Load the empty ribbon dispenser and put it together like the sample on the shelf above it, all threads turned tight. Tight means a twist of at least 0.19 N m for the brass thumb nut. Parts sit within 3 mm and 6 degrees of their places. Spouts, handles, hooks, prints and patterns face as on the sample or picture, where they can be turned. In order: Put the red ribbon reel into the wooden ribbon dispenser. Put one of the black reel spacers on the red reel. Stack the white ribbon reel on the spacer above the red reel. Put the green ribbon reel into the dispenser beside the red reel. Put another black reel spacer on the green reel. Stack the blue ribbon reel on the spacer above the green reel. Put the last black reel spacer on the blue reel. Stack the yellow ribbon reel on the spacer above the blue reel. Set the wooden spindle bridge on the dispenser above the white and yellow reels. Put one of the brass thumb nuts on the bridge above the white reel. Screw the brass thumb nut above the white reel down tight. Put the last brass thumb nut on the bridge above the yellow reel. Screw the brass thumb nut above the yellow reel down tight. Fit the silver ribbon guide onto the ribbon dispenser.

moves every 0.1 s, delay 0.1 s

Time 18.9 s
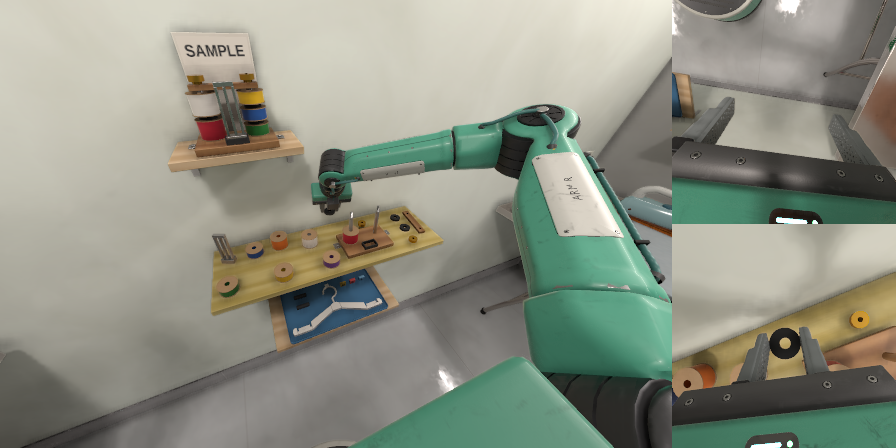C538 R495603404491587549598500518035e585532349 L371587263500600500407500463110e347564180 E479538

R528471478500490500500
R530481475500491500500
R528490477500492501500
R522496482500494501500e528503485
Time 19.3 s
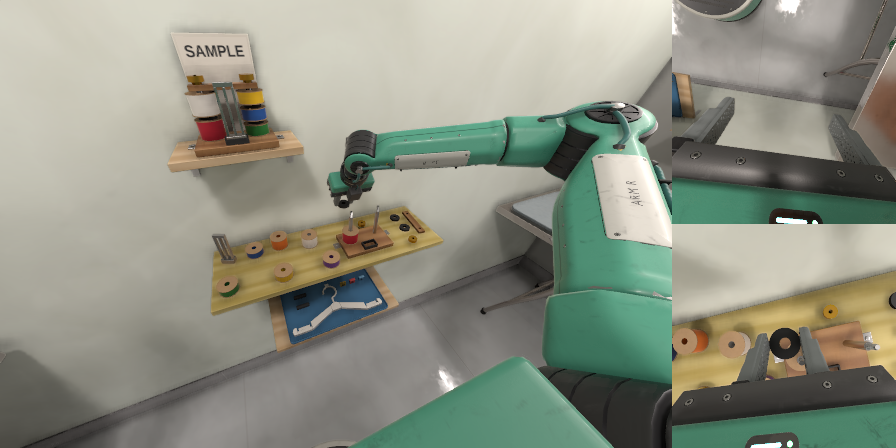C538 R507592394484587547595500532035e602530341 L371587263500600500407500463110e346564180 E479538

R513500488500496500500
R505500495
hold
hold
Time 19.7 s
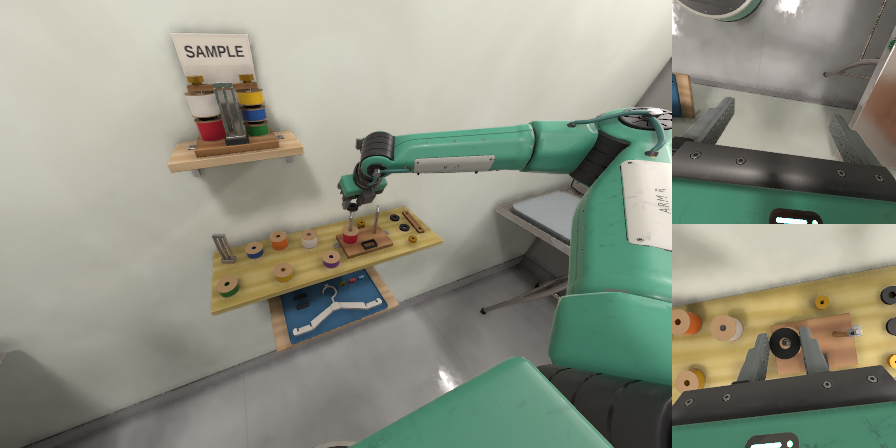C538 R511592391481586547593500537035e610531337 L371587263500600500407500463110e346564180 E479538

hold
hold
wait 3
R500508498
R499517498
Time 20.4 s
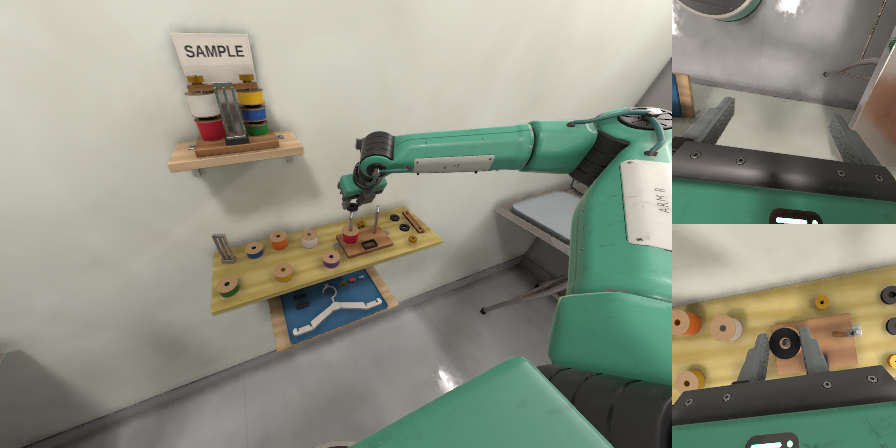C538 R511593391481587547593500537035e610531337 L371587263500600500407500463110e346564180 E479538

R499523499
R500525499
R501529499
R501531499e495510506
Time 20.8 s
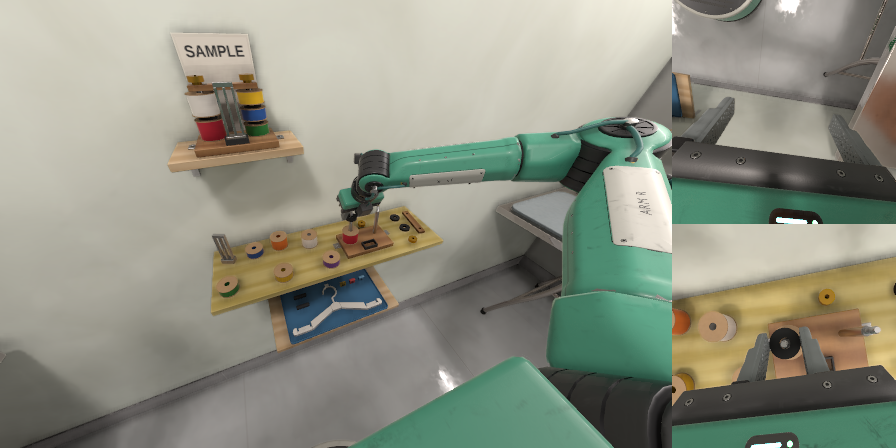C538 R511602390481587547593500537035e609535339 L371587263500600500407500463110e346564180 E479538

R501526499
R501517499
R501508499
hold
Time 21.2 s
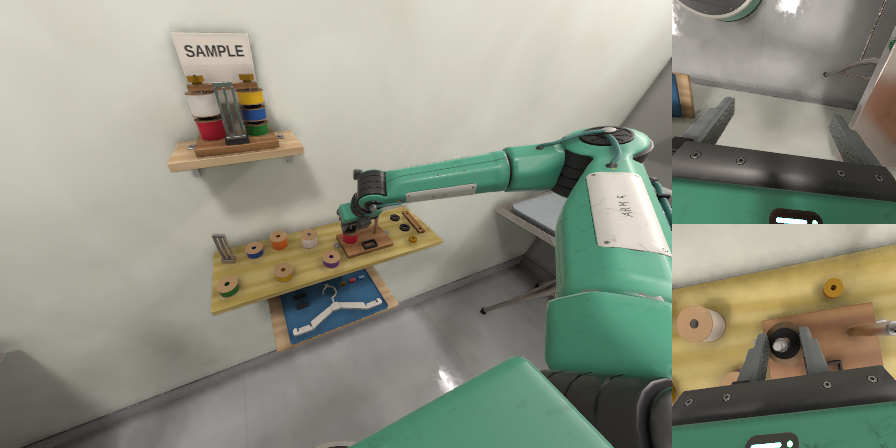C538 R511613390481586547593500537035e608538341 L371587263500600500407500463110e346564180 E479538

hold
R501499499500500500528
hold
hold
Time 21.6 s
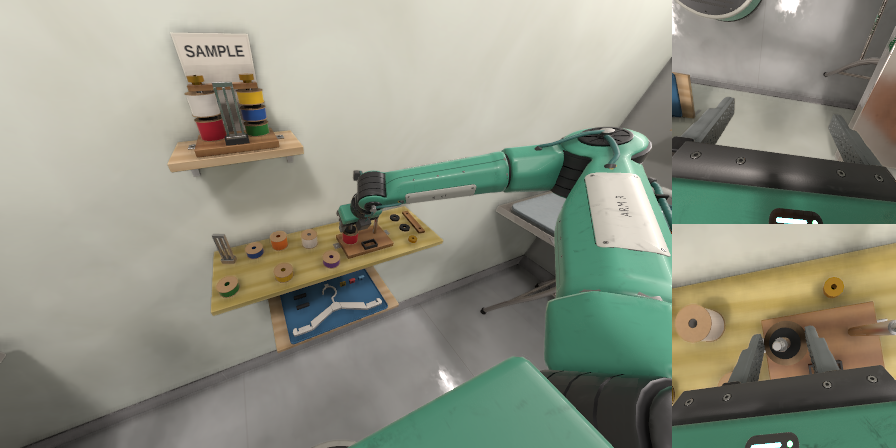C538 R511613390481587547593500537063e608539341 L371587263500600500407500463110e346564180 E479538

hold
R501498498
R502492492
R502485483
R494483471
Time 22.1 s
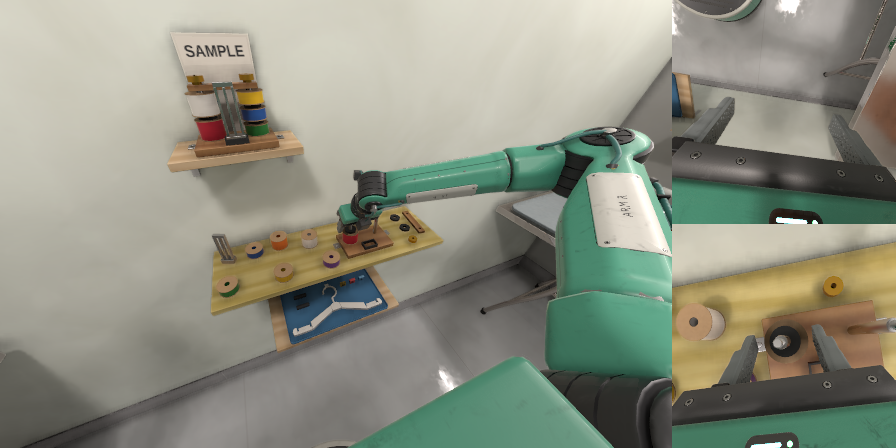C538 R511611388481586547593500537063e610538339 L371587263500600500407500463110e346564179 E479538

R482487465e488487504
R468496474e469487514
R457504486e456492521
R454510502e451498522
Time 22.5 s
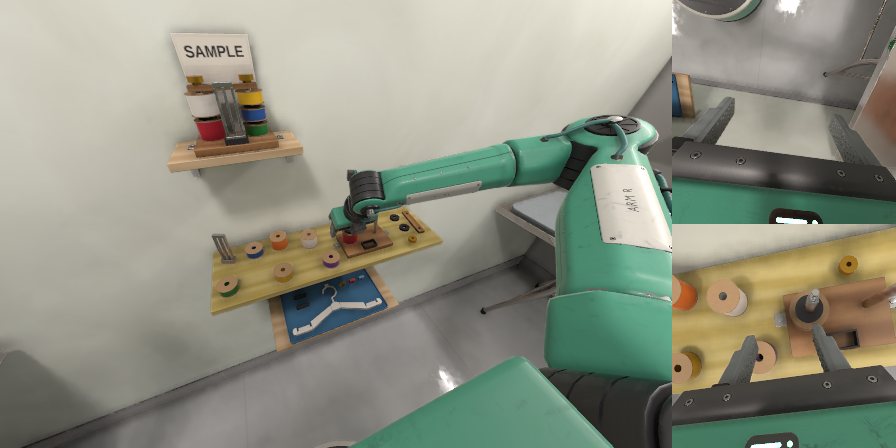C538 R501607377481586547593500537063e598534345 L371587264500600500407500463110e346564180 E479538

R456512512500499500500
R462511521
R470510525
R481508524
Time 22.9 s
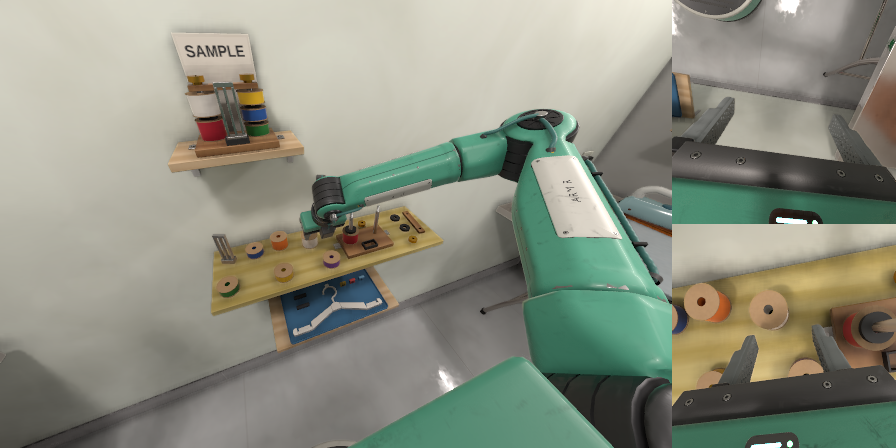C538 R485612381481587546593500538063e584535350 L371587263500600500407500463110e347564180 E479538

R489505519e486503504
R496501510
hold
hold
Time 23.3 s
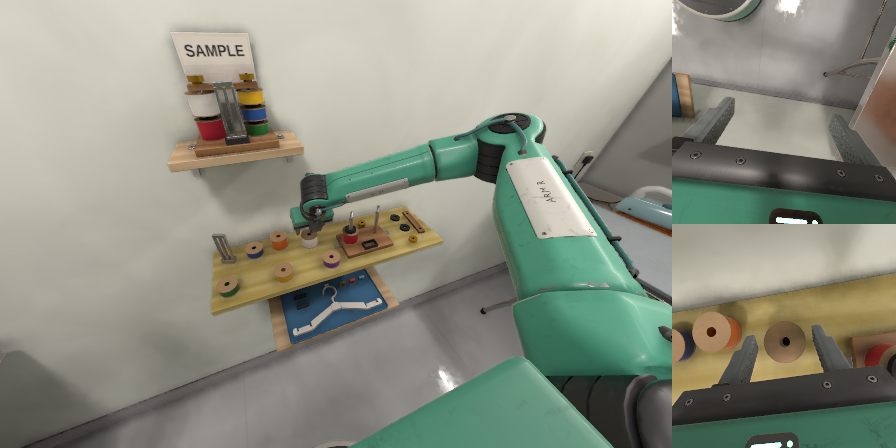C538 R478614389481587546593500538063e577536352 L371587263500600500407500463110e347564180 E479538

hold
R501511499
R500522499
R501525499
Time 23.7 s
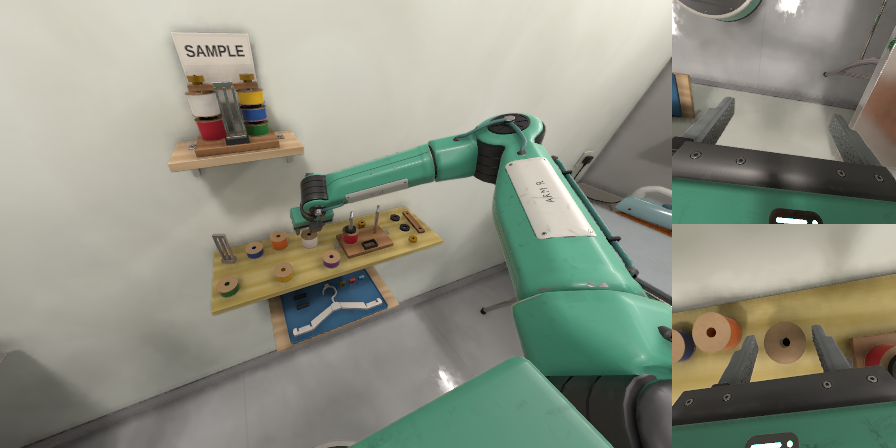C538 R478618389481586546593500538063e576539353 L371587263500600500407500463110e347564180 E479538

R501520499
R501511499
hold
hold
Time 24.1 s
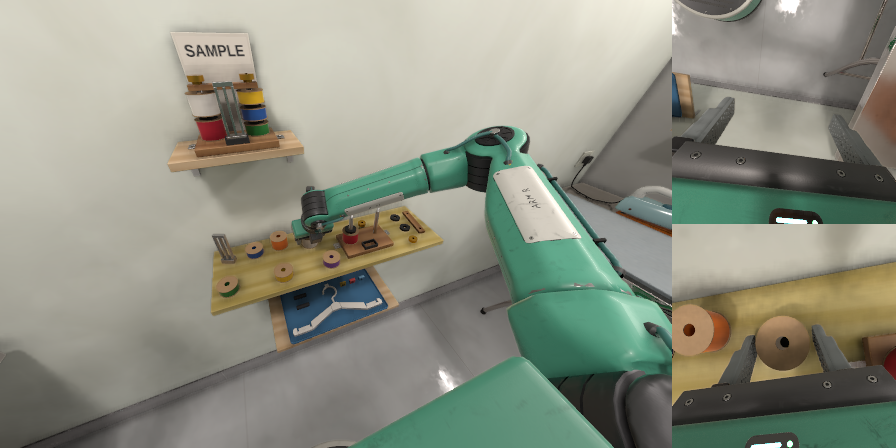C538 R478625389481586547593500538063e575542354 L371587263500600500407500463110e347564180 E479538

hold
R502499500500500500487
hold
hold
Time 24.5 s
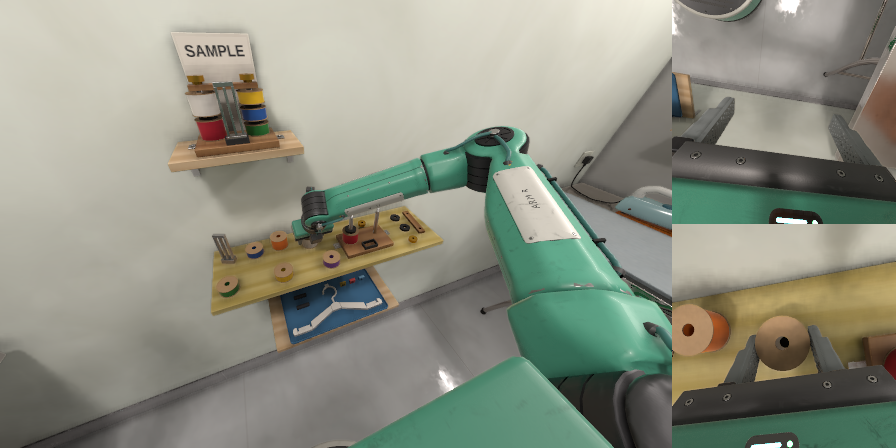C538 R478625389481586547593500538052e575542354 L371587263500600500407500463110e347564180 E479538

hold
R501492499
R501480499e503487497
R504466497
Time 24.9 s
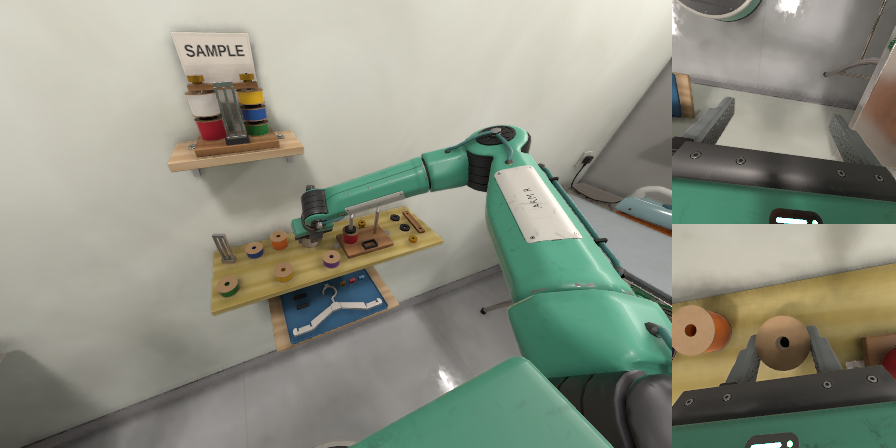C538 R478621389481586547593500538052e576540353 L371587263500600500407500463110e347564179 E479538

R510456492
R518452490
R527453493e529480486
R535458497e535483483
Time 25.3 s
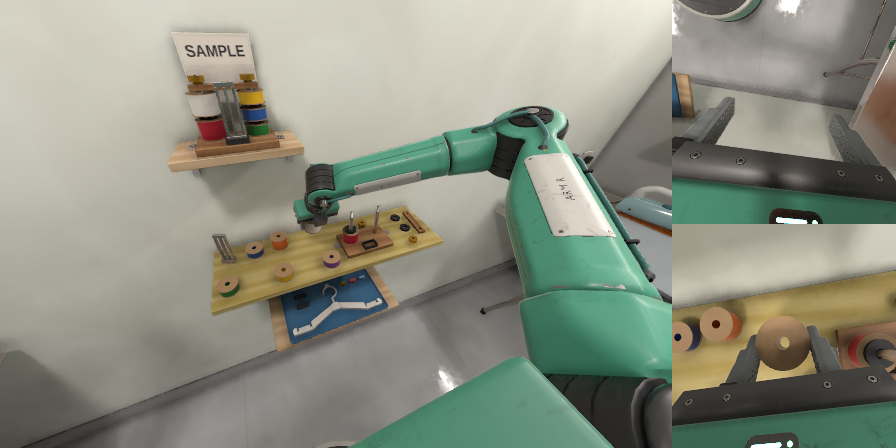C538 R485602386481586547593500538052e586531349 L371587263500600500407500463110e347564180 E479538

R541465501e539490482
R544473505499501500500e541499482
R546481509e540503481
R541491509e533507484
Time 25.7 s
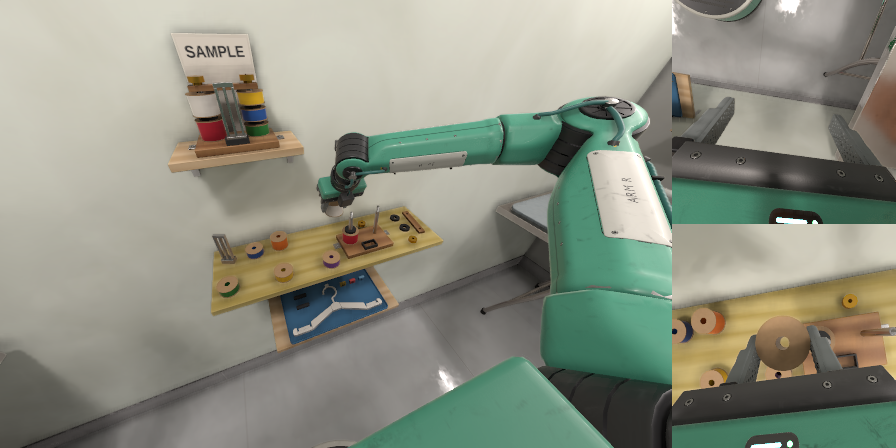C538 R501590388481587546593500537052e599528342 L371587263500600500407500463110e346564180 E479538

R531500507e524508489
R519504504
hold
hold
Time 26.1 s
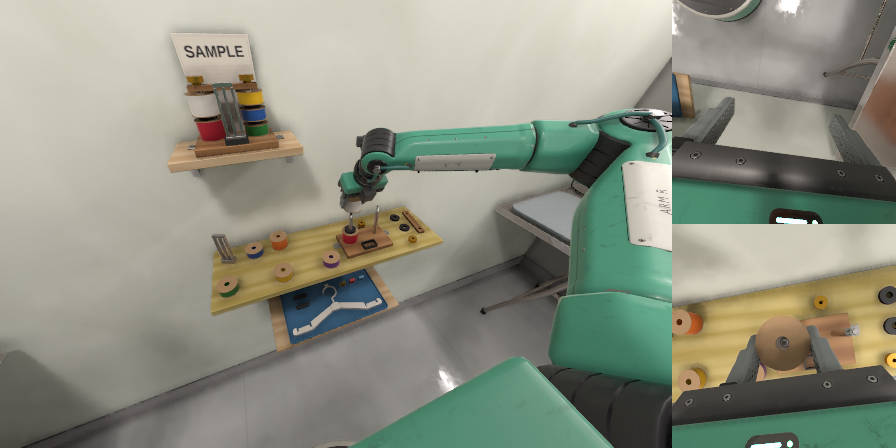C538 R512590391481587546593500537052e611532337 L371587263500600500407500463110e346564180 E479538

R500499499
hold
R500501499
R499503498
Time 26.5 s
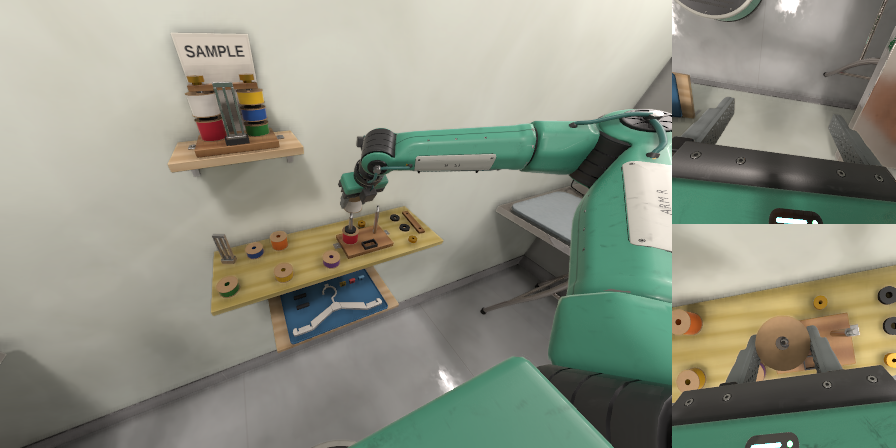C538 R512591391482587546593500537052e611532337 L371587263500600500407500463110e346564180 E479538

R498508498
R498514498
R499519498
R501522499
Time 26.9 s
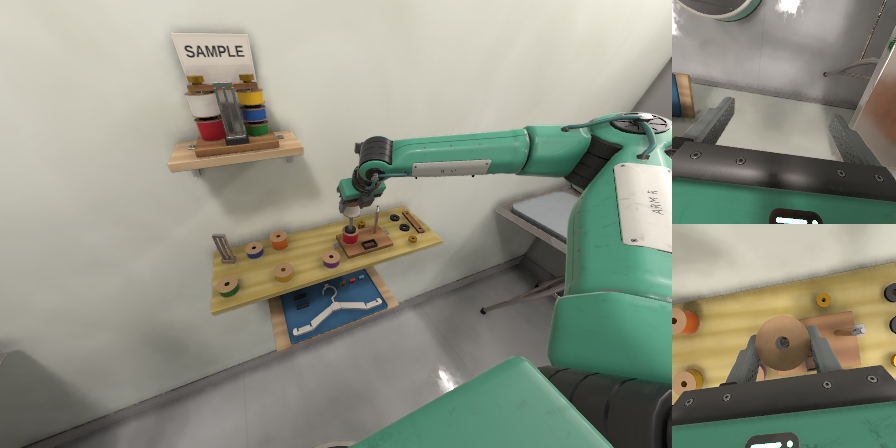C538 R511596390482587546593500537052e610534338 L371587263500600500407500463110e346564180 E479538

R502523500
R501525499e498507504
R501522499e496505504
R500516499
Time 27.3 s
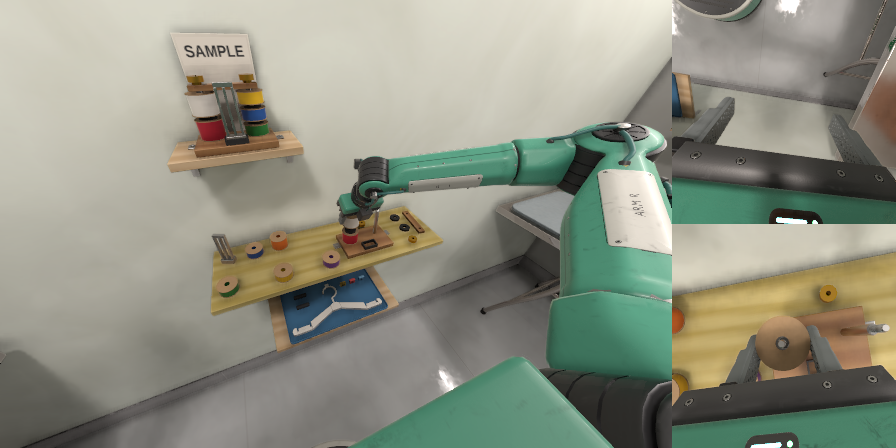C538 R511606390482587546593500537052e609537339 L371587263500600500407500463110e346564180 E479538

R501509499
R501503499
hold
hold
hold
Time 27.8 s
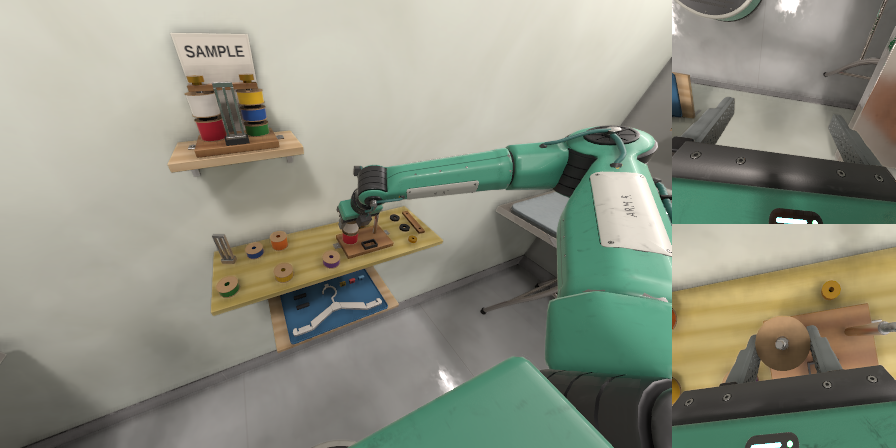C538 R511609390481587546593500537052e609538340 L371587263500600500407500463110e346564180 E479538

R501500499500500500511
hold
hold
hold
R503495494
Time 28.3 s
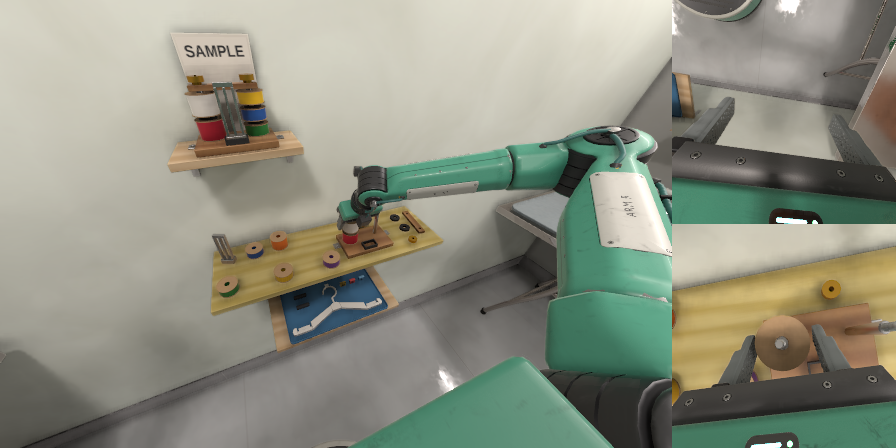C538 R511610390482587546593500537063e609538340 L371587263500600500407500463110e346564180 E479538

R506490484
R507487470
R505488457e511495491
R496492452e501492497
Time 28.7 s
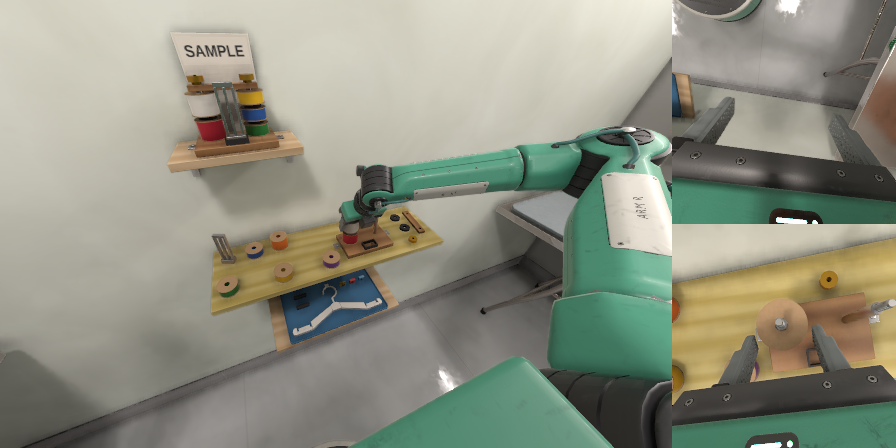C538 R513606381481587547593500537063e613537337 L371587263500600500407500463110e346564180 E479538

R484495453e487489506
R471498457e470488516
R463501463e457487521
R457502469e447488523
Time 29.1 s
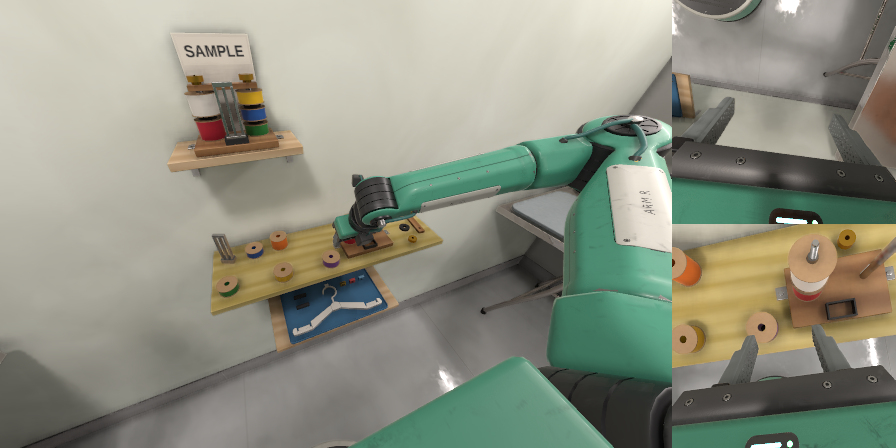C538 R506604364481586547593500537063e607533340 L371586264500600500407500463110e346564180 E479538

R454503474e442490522
R452504479e441493519
R452505483e440497515
R451505485e440499511
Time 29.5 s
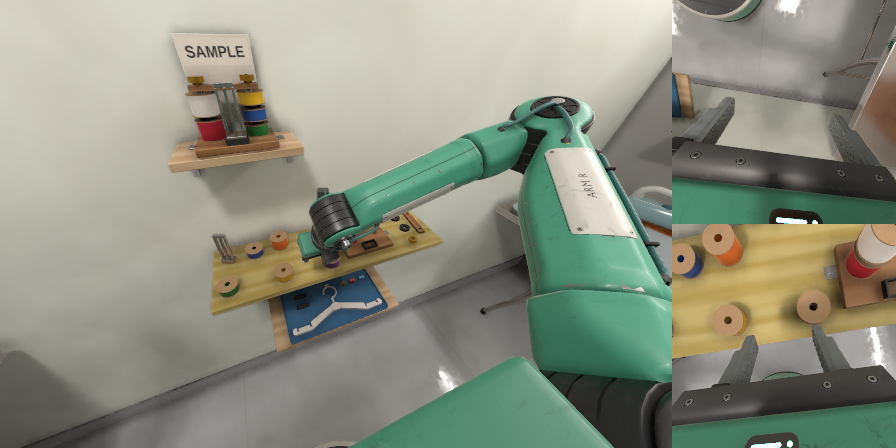C538 R484606352481587546593500537063e576528350 L371587263500600500407500463110e346564180 E479538

R450506487e441501508
R450507489e442504504
R450508491e444506501
R450508493
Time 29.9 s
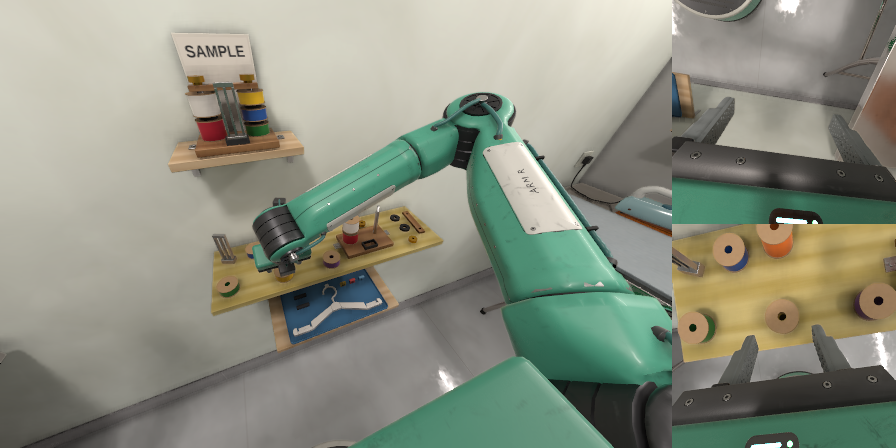C538 R462609346482587546593500537063e551529352 L371587263500600500407500463110e347564180 E479538

R450508494500499501500
R451509495
R453510496e454512492
R460510497501499500500
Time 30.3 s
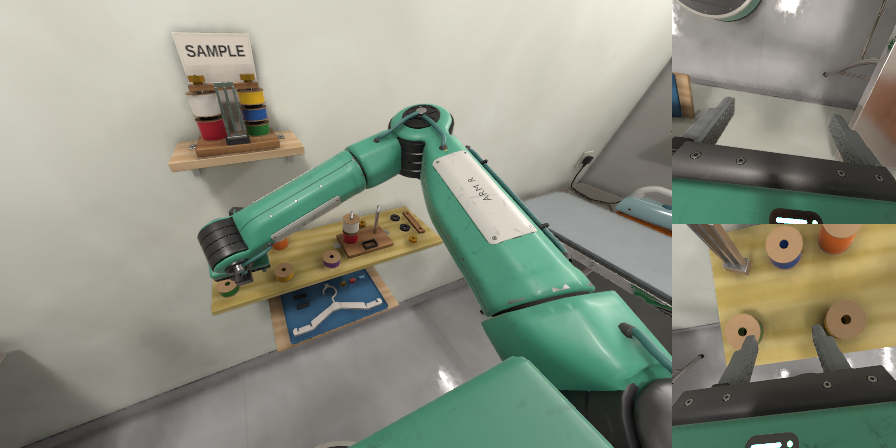C538 R442613344481587546593500537063e535534351 L371587263500600500407500463110e347564180 E479538

R472509498
R484507500
R495503500500500501500
hold
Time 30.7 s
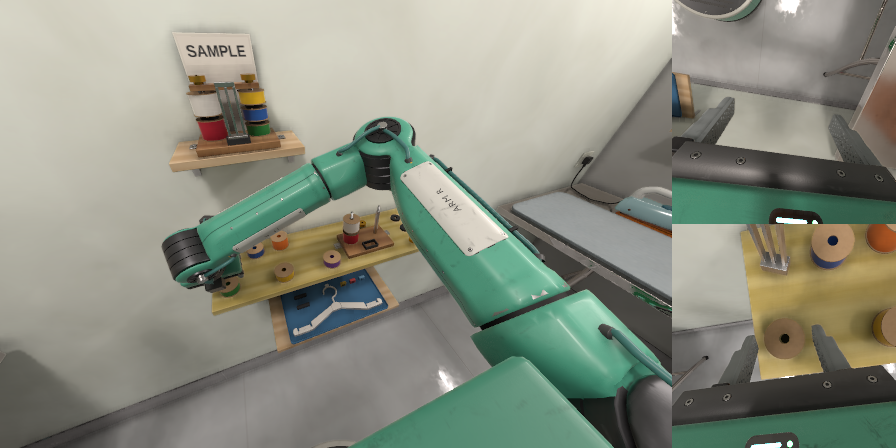C538 R429617343481587546592500538063e523537348 L372587263500600500407500463110e347564180 E479538

hold
hold
R501507501
R501516502
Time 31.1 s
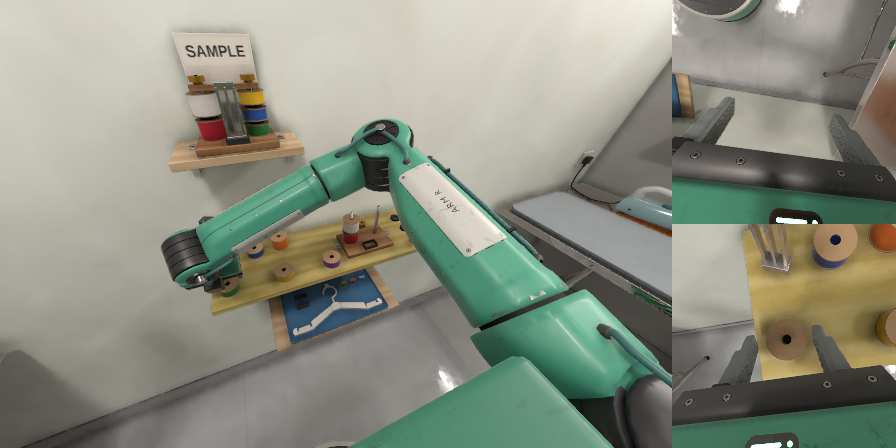C538 R429618343481587546593500538063e522538348 L371587263500600500407500463110e347564180 E479538

R502518502
R502515501
R501508499
R501502499
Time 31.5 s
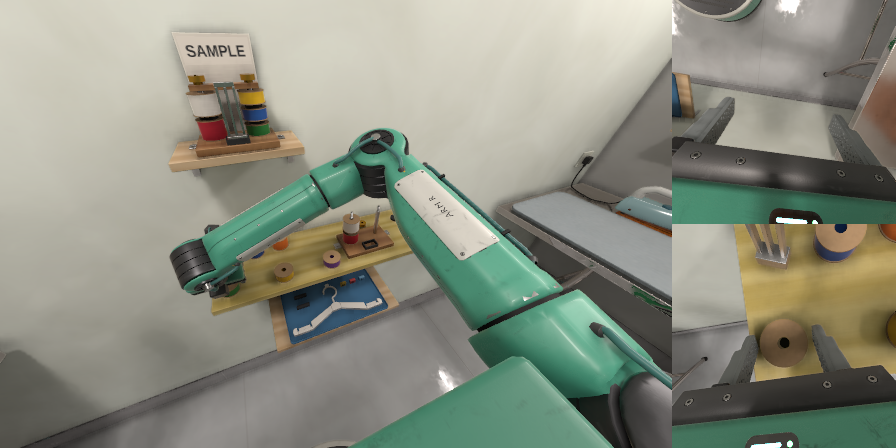C538 R429625344481587546593500538063e521542349 L371587263500600500407500463110e347564180 E479538

hold
hold
R501499500500500500487
hold
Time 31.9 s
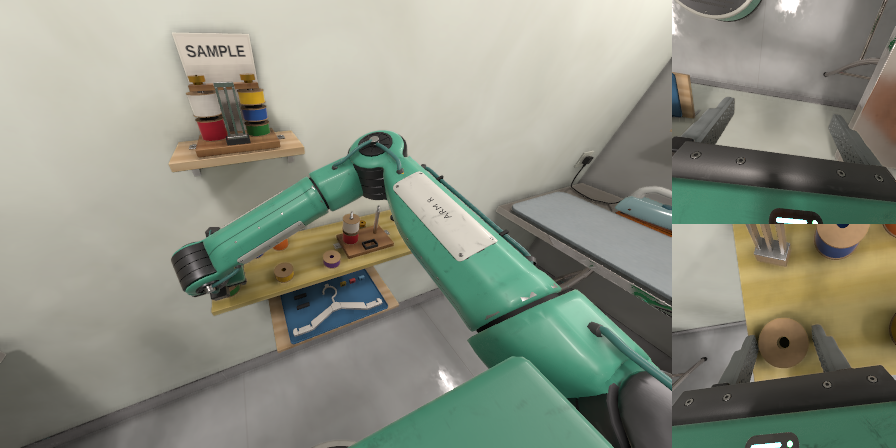C538 R429625344481587546593500538053e521543349 L371587263500600500407500463110e347564180 E479538

hold
hold
R505493500500500500497
R511483502
R523476506e523482504
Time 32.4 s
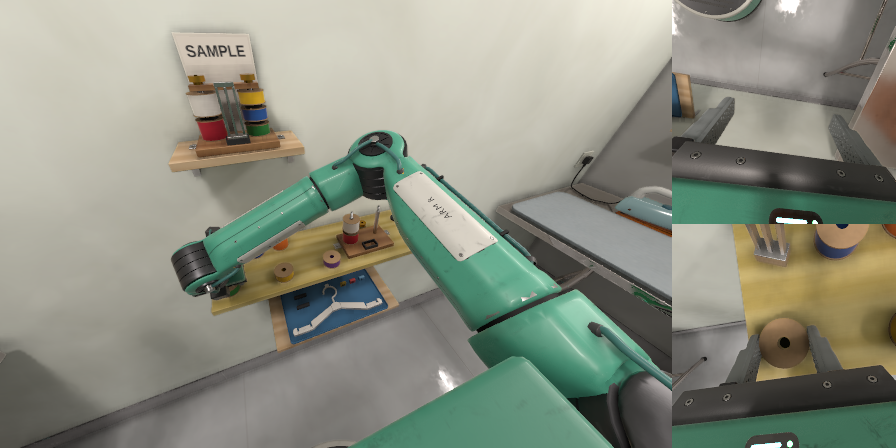C538 R430624344481587546593500538052e524541349 L372587263500600500407500463110e347564180 E479538

R537474511e537479507
R547477514e547482508
R550479515e551486507
R551482516e554489505
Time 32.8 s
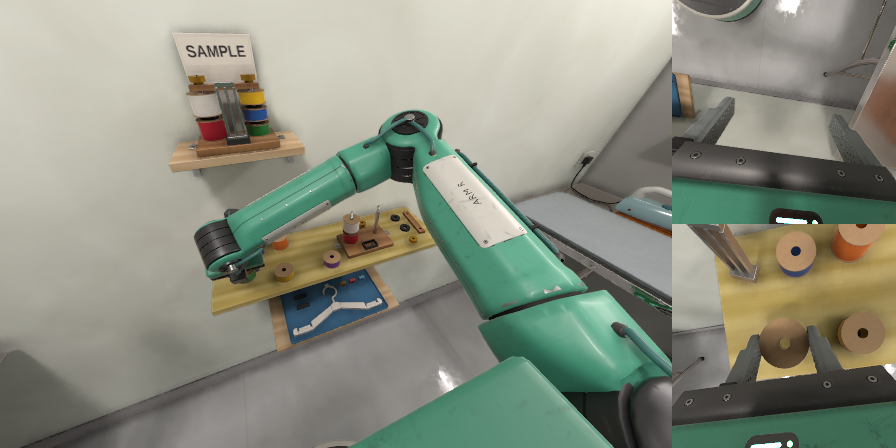C538 R443615349481587546592500538052e537534352 L372587263500600500407500463110e347564180 E479538

R550482516e554490502
R550484516e555492499
R551484517500501500500e555493495
R551485518e556495492
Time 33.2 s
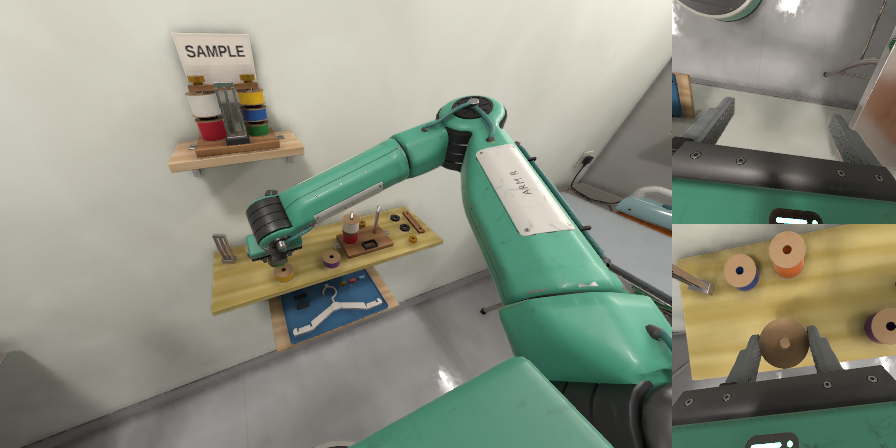C538 R464607356481587546592500538052e561529352 L371587263500600500407500463110e347564180 E479538

R550485519e557500490
R550485520e557502487
R550487519e555504484
R550487520e554506481
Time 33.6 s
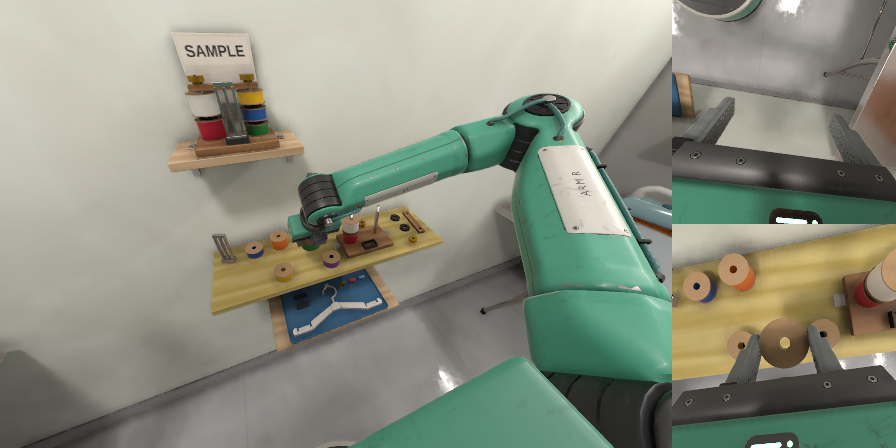C538 R488600365481586546593500538052e592529346 L371587263500600500407500463110e346564180 E479538

R549487521e552506478
R549487523e548510477
R548488524e545511476
R548489526e540513476
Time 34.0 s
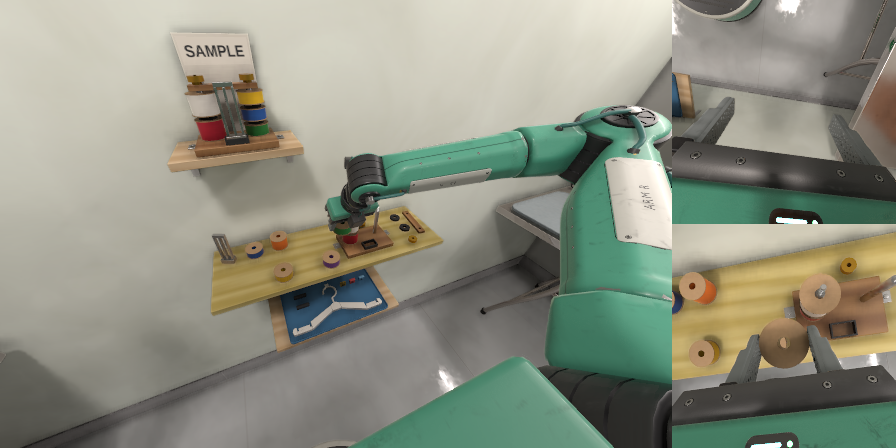C538 R509595375481587546593500538052e614533336 L371587263500600500407500463110e346564180 E479538

R545490528e534513478
R541491531e526512482
R537493535e519509486
R526496533
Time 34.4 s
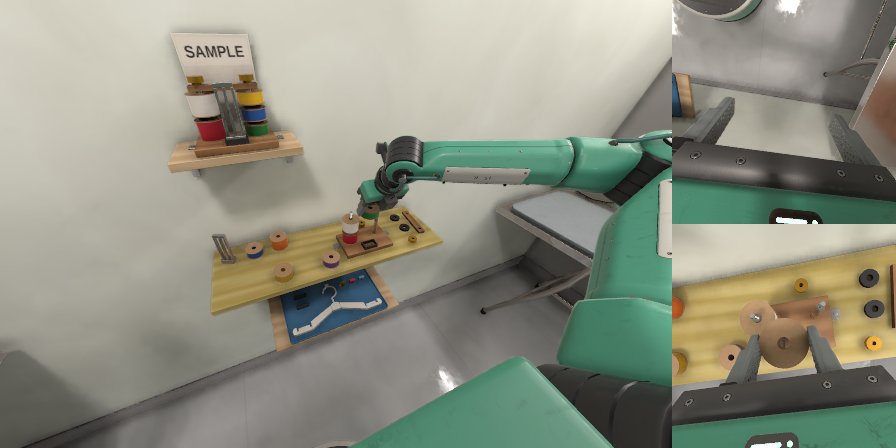C538 R526592386481587546593500537052e624537329 L371587263500600500407500463110e346564180 E479538

R512499528500501501500
R504500519
hold
R500499500
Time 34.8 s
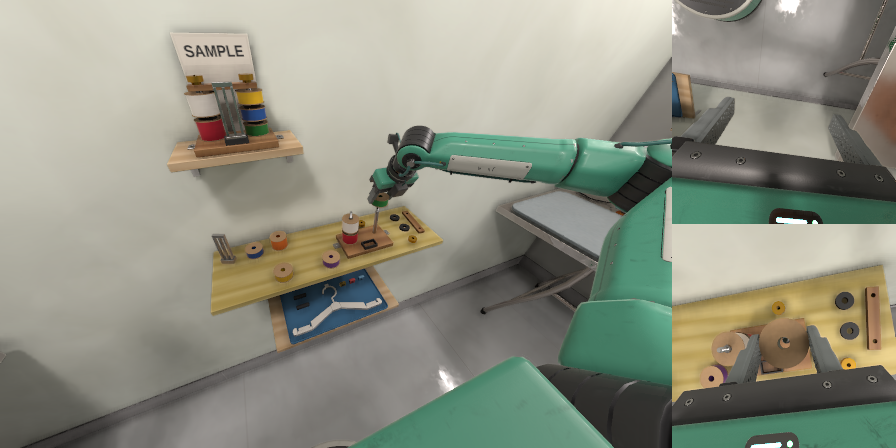C538 R533591399481587546593501537052e625539328 L371587263500600500407500463110e346564180 E479538

hold
hold
hold
hold
R499500499
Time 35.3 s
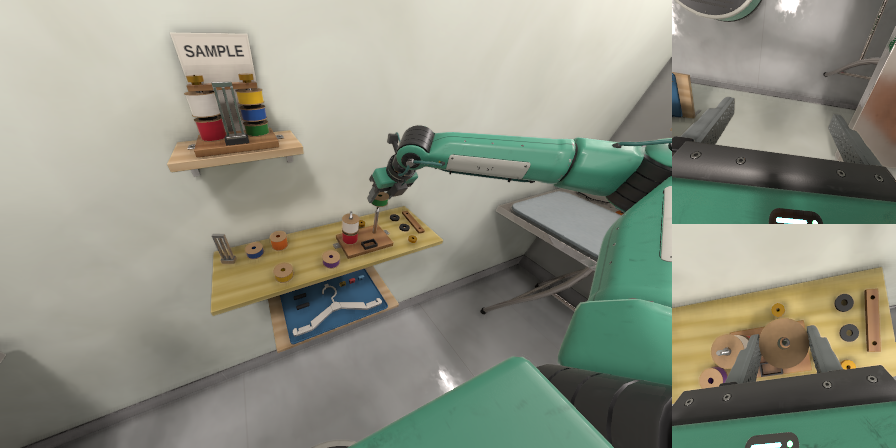C538 R533591399481587546593501537052e625539328 L371586263500600500407500463110e346564180 E479538

hold
R500499499
hold
hold
R501508498
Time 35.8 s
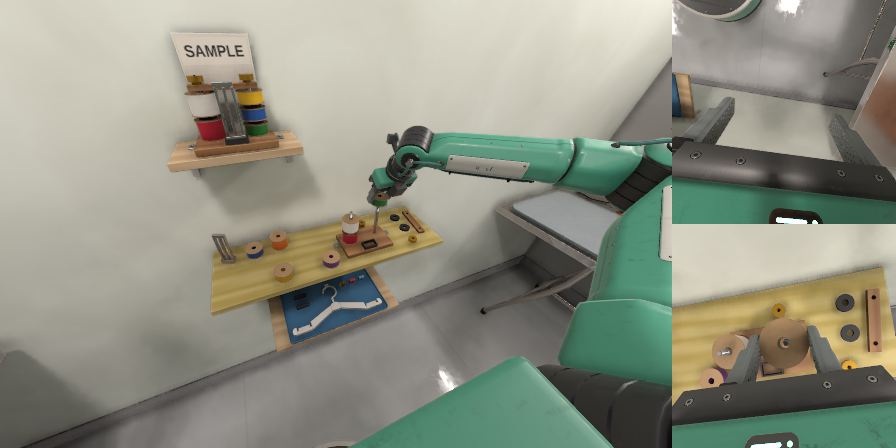C538 R532591399481587546593501537052e625539328 L371586263500600500407500463110e346564180 E479538

R500517498
R500523498
R500526499
R501533499e498507504
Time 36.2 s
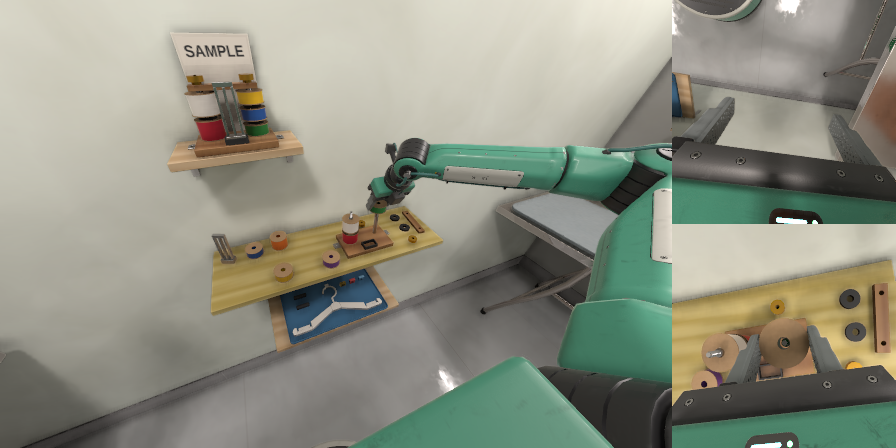C538 R532600399481587546593501537052e625542329 L371586263500600500407500463110e346564180 E479538

R501540499e496509506
R500540499e495510507
R500536499e494509507
R501526499
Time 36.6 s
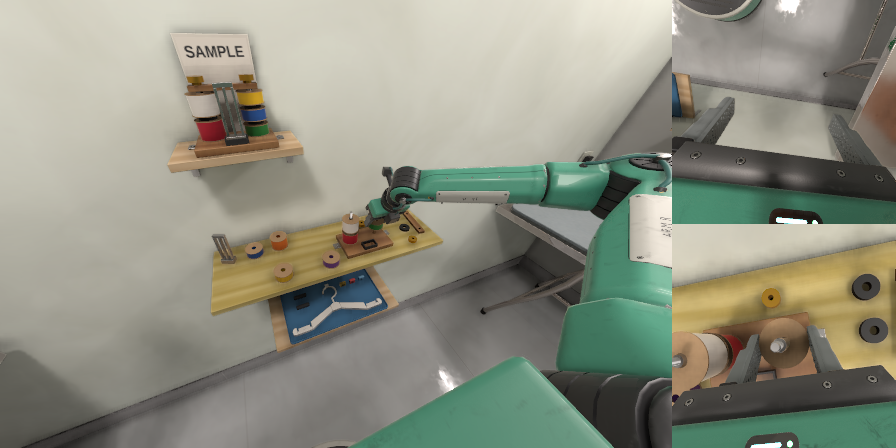C538 R532616399481587546593501537052e624545331 L371587263500600500407500463110e346564180 E479538

R501516498
R501507498
R501502499
hold
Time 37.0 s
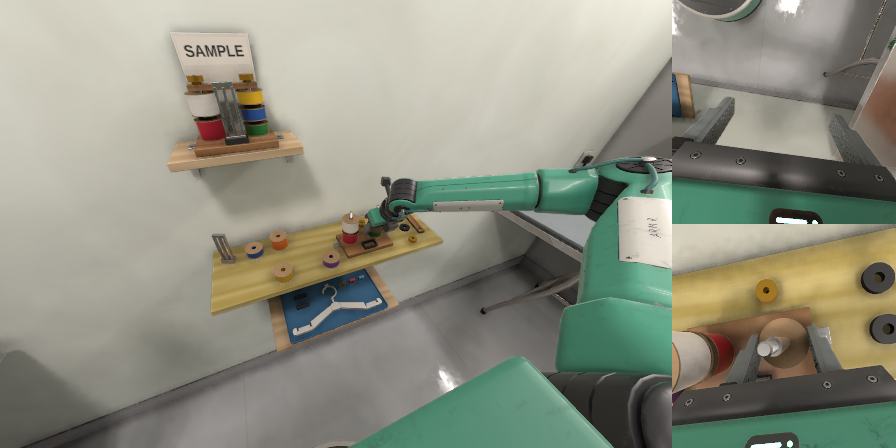C538 R532621399481586547593500537052e623547332 L371586263500600500407500463110e346564180 E479538

hold
R501501499500500500510
hold
hold
hold
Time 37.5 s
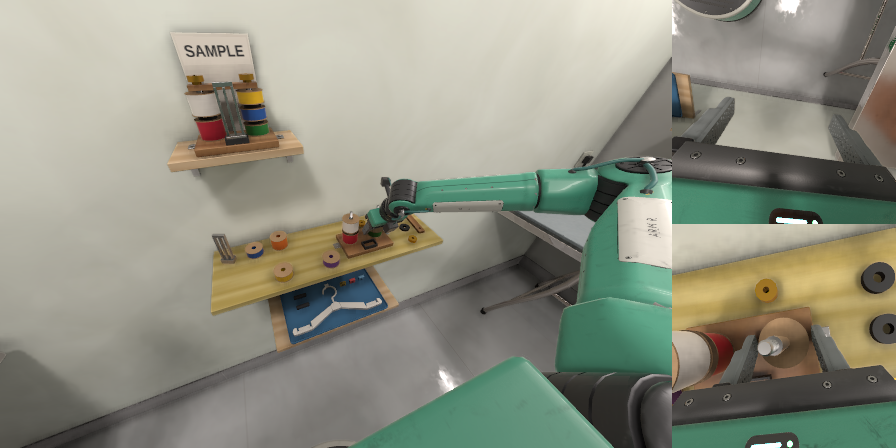C538 R532622399481586547593500537062e623547332 L371586263500600500407500463110e346564180 E479538

R501497498
R504489494
R507481489500498500500
R513477487499493499500
